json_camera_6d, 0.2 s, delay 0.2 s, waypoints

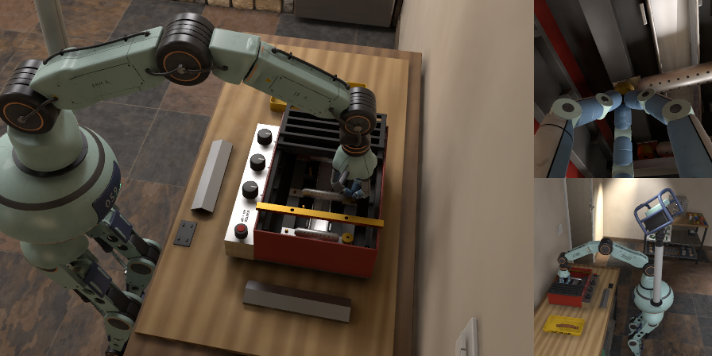R 199 31 1290, 8 64 76, -52 -63 58, 5, tips 0 -10 147, 9 5 146, -9 5 147. Base. Camera 1954, 0 -63 -77
{"arm": {"position": [0.199, 0.031, 1.290], "rotation": [-0.851, 0.443, -0.281, -0.518, -0.626, 0.583], "gripper": 0.005, "thumb": [0.000, -0.010, 0.147], "index": [0.009, 0.005, 0.146], "middle": [-0.009, 0.005, 0.147]}, "base": [0.000, 0.000, 0.000]}

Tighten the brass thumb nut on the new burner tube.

{"arm": {"position": [0.199, 0.036, 1.296], "rotation": [-0.315, 0.745, -0.589, -0.945, -0.189, 0.266], "gripper": 0.006, "thumb": [0.000, -0.011, 0.146], "index": [0.009, 0.005, 0.147], "middle": [-0.010, 0.005, 0.146]}, "base": [0.000, 0.000, 0.000]}
